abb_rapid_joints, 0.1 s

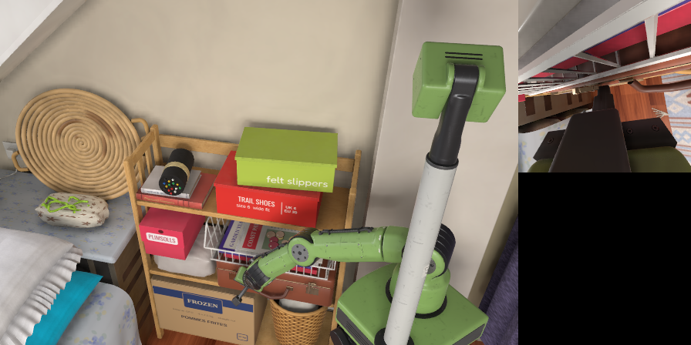R joints -29 107 16 42 34 -7 65, 550 203 507, 63 -12 -77, -64 -64 -42, 0. Torso joints 125. Camera -479 772 1819, 69 -42 -58, -52 -85 0
MoveAbsJ [-29.2,107.2,16.0,42.0,34.1,-7.4,64.6], vmax, fine, tool0;
g_MoveTo 0.0;
Set_torso [125.4];

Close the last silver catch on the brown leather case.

MoveAbsJ [-29.4,105.4,16.3,42.8,34.8,-6.4,64.3], vmax, fine, tool0;
